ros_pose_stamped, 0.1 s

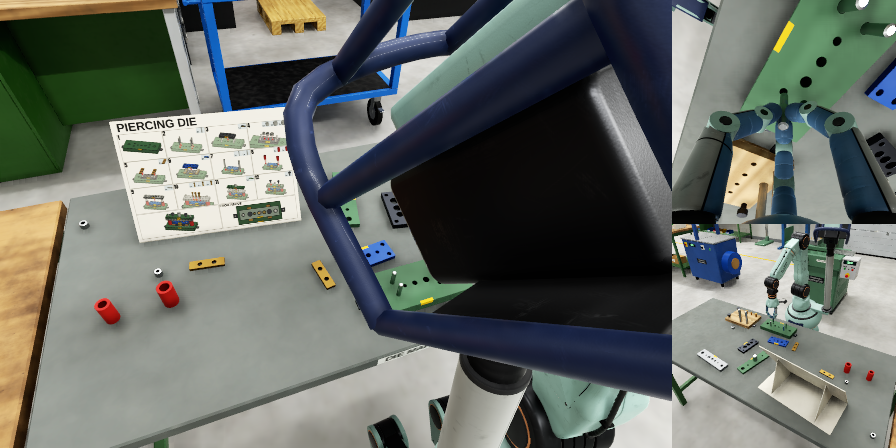R 299 -48 92, 1 0 -100, 100 5 1, 5, tips 0 -11 146, 9 5 146, -9 5 146. Base. Camera -94 377 759, 64 -25 -73, -33 -94 3
pose: {position: {x: 0.2986, y: -0.0477, z: 0.0916}, orientation: {x: 0.690, y: 0.724, z: 0.004, w: 0.004}}
gripper: {position: 0.0054}
thumb: {thumb_x: 0.0000, thumb_y: -0.0112, thumb_z: 0.1463}
index: {index_x: 0.0090, index_y: 0.0049, index_z: 0.1461}
middle: {middle_x: -0.0093, middle_y: 0.0054, middle_z: 0.1462}
base: {forward: 0.0000, left: 0.0000, turn_left: 0.000}

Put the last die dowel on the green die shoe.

pose: {position: {x: 0.2989, y: -0.0469, z: 0.0856}, orientation: {x: 0.690, y: 0.724, z: -0.005, w: 0.002}}
gripper: {position: 0.0000}
thumb: {thumb_x: 0.0000, thumb_y: -0.0054, thumb_z: 0.1434}
index: {index_x: 0.0018, index_y: 0.0002, index_z: 0.1420}
middle: {middle_x: -0.0010, middle_y: 0.0003, middle_z: 0.1414}
